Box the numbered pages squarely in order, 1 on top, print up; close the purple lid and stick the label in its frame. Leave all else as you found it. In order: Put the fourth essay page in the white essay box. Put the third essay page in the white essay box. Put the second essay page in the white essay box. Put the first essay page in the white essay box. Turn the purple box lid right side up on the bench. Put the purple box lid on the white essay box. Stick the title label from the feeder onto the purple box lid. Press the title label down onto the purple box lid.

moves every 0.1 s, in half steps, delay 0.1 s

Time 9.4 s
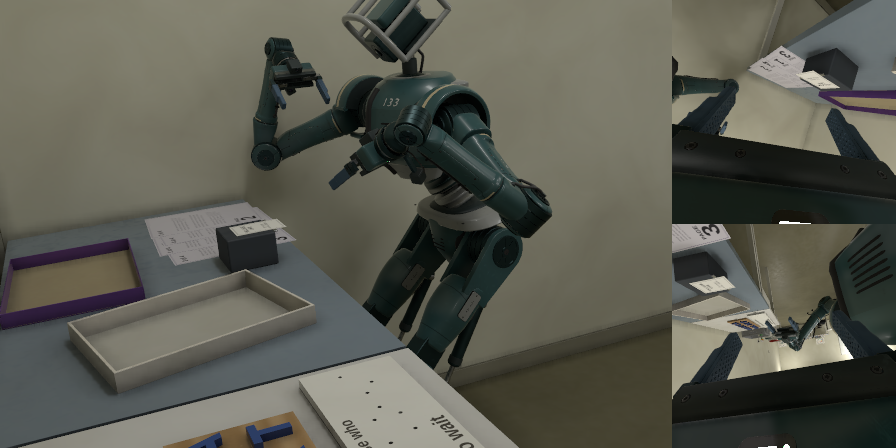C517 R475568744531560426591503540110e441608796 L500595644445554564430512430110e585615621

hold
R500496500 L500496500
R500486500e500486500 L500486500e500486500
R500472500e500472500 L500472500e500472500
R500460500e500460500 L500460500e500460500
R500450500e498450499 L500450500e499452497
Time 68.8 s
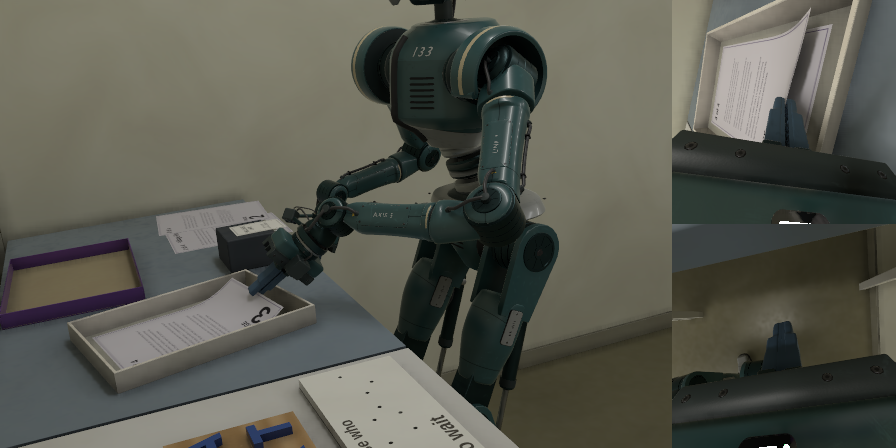C517 R468672702466593485459500591000e547609754 L450635590421562499557573539002e557595552

hold
hold
L500500500500500500512
hold
hold
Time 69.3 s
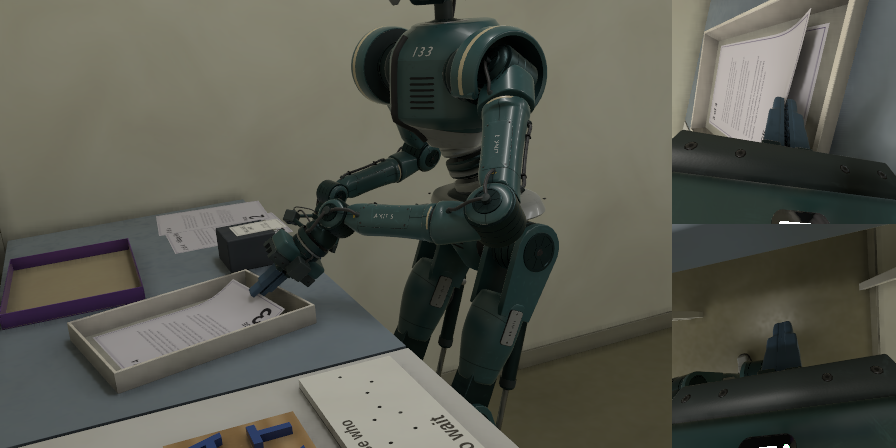C517 R468672702466593485459500591000e547609754 L450635590422562500557572539007e557595552

hold
hold
hold
L504488502
L511474506
L519452512
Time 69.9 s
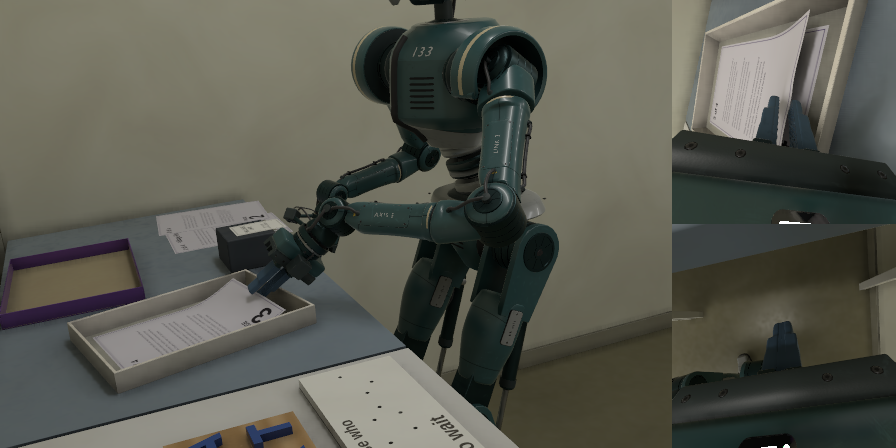C517 R468672702466593485459500591000e547609754 L450634590422562500557572539014e557594552

L527436519e504476480
L538426525
L545430530
L541446528
L529468520
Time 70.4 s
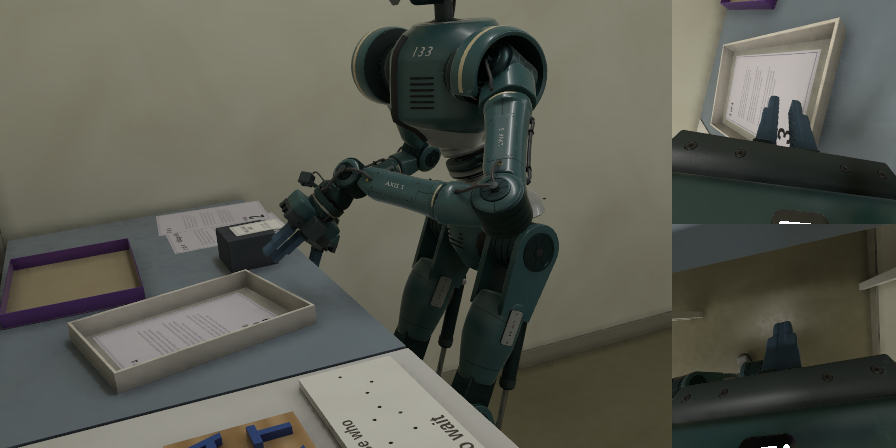C517 R468672702466593485459500591000e547609754 L460616597421562499557572539014e559589547

L515486511
hold
hold
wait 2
B498496497
B496491493
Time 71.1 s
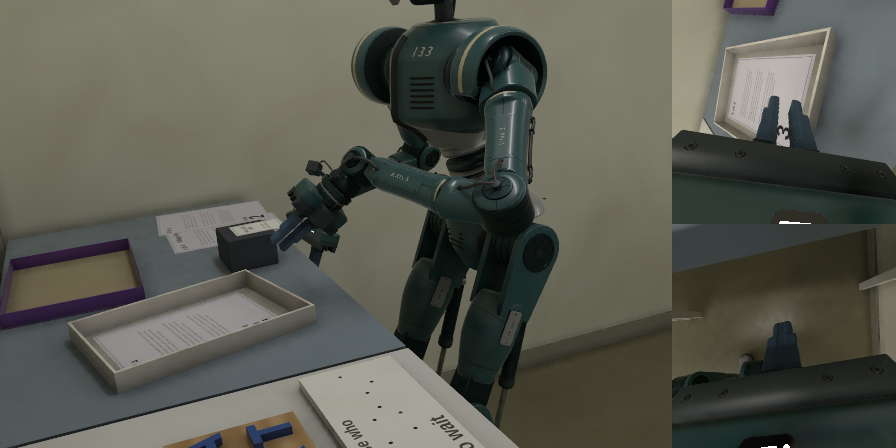C517 R468672702466593485459500591000e547609754 L462614598422562500557572539014e560589547

B493486488
B491483485
B489479482
B488475479
B486471475
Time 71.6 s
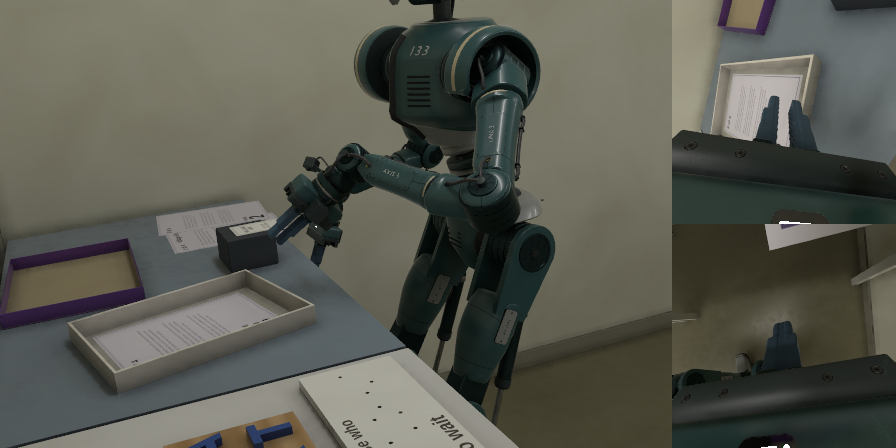C517 R470672715465593486463500593000e551609763 L460614611422562503559572536014e555589556

B484468473
B482466471
B482465470
B481463468
B481462467
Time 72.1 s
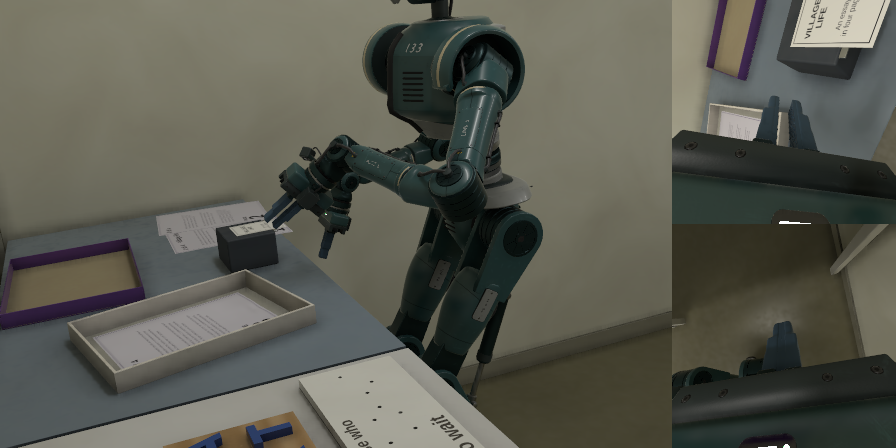C517 R476672743464593490472500596000e562609783 L456614641422562511562572530014e544589576

B480462467
B480463468
B481463468
B482464469
B483466471
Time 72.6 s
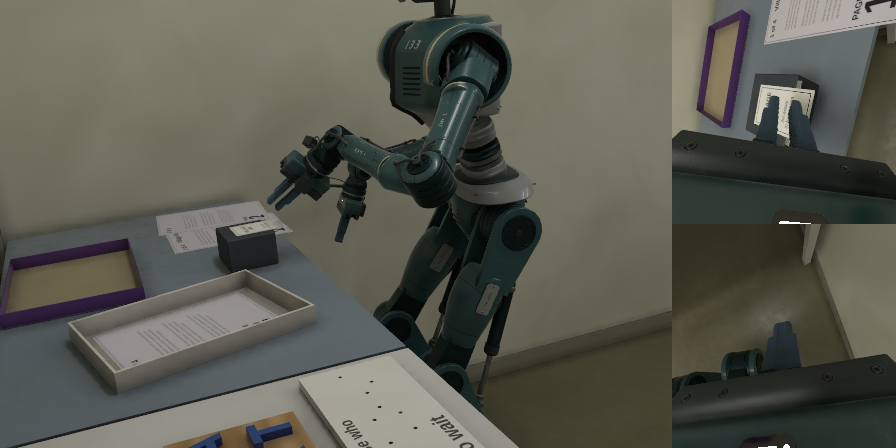C517 R489672778463593495485500599000e581609808 L455614679424562521565572522014e533589606

B484469473
B485472476
B487476479
B490479482
B492483485
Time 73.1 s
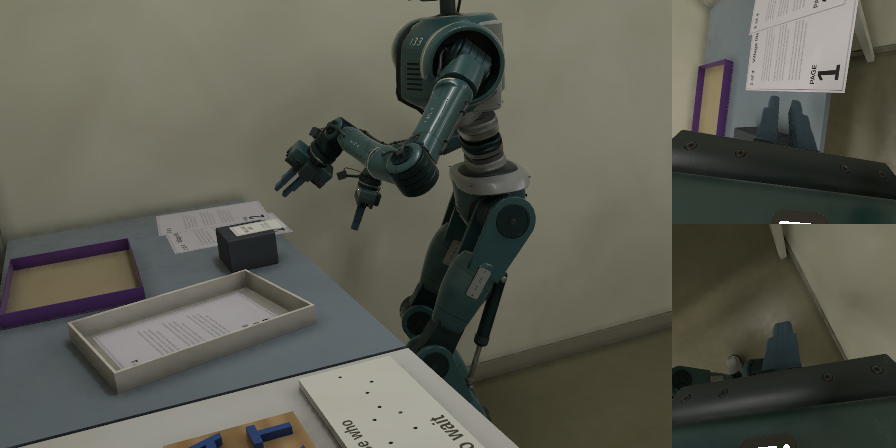C517 R499672800463593498494500600000e592609820 L457614704426562527567572516014e530589622

B494487489
B496491493
hold
hold
hold
